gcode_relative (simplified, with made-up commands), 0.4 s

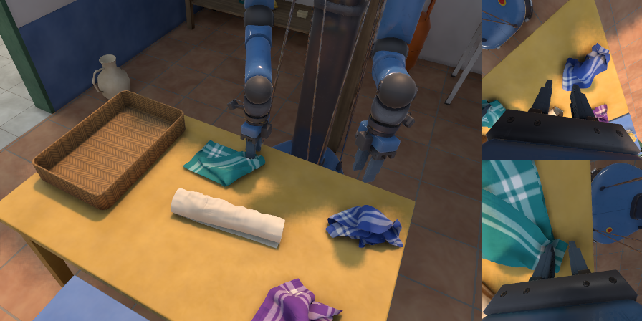R 430 -42 20, 3 0 -100, -100 0 -3, 29. L 470 284 142, 18 0 -98, 70 71 12, 37. Base. Camera 1155 291 810, -61 -32 -72, -48 88 2

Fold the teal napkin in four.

T1 G91 G1 X0.5 Y-0.5 Z-1.8 A0.1 B0.1 C0.6 S29.0
